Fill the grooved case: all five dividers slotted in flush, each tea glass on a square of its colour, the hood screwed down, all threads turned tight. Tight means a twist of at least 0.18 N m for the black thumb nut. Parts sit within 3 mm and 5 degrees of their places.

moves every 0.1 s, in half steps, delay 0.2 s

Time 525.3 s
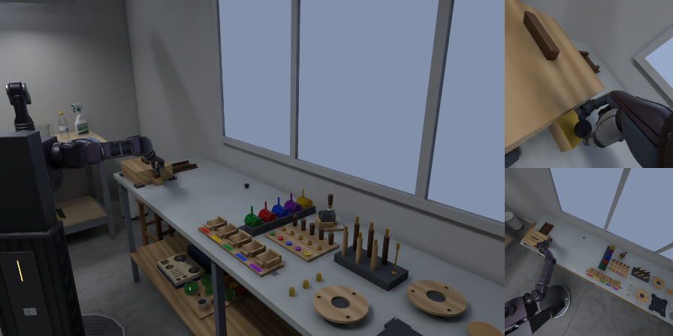C518 R360661742500600500554500584006t501526605i524551605m505537557r492534552l482534547e366600659

Rt514514495i494487494
Ri495486495
Rt511517494
Rt505500499i497501500
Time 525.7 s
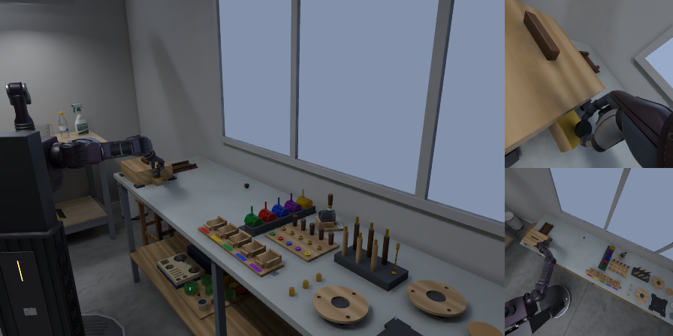C518 R360661743500600500554500584011t507522604i517555605m505537558r492534553l482534547e366600659

Rt503498500i499503500
Rt502496500i499504500
R498498498t499497500i501503500
Rt493499500i507501500
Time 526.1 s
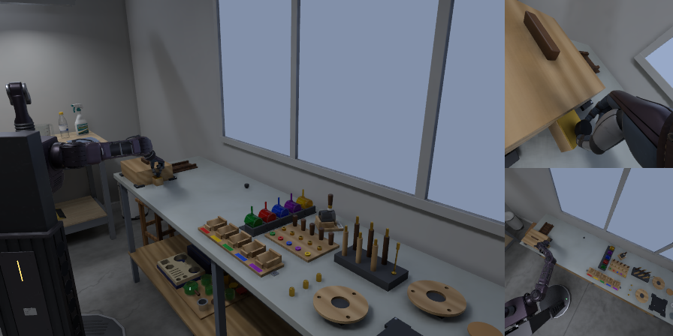C518 R360661742500600500554500584015t512520604i513558605m505538558r492534553l482534547e366600659

Rt486503500i512497500
Rt485507500i514493500
Rt490509499i509492499
Rt500511499i501490498
